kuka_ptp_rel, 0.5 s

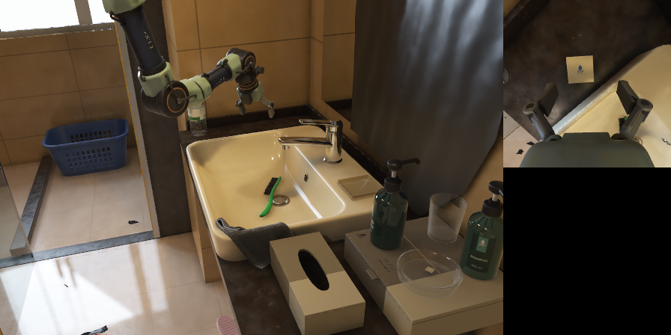R joints -122 8 94 6 -77 164, -280 401 118, -30 30 -91, 66 75 3, 96. Torso joints 566. Base. Camera 1100 -31 677, -85 25 -47, 30 95 -5

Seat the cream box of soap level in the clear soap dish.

PTP_REL {A1 -1.43, A2 4.04, A3 -13.85, A4 1.35, A5 8.12, A6 -1.37}
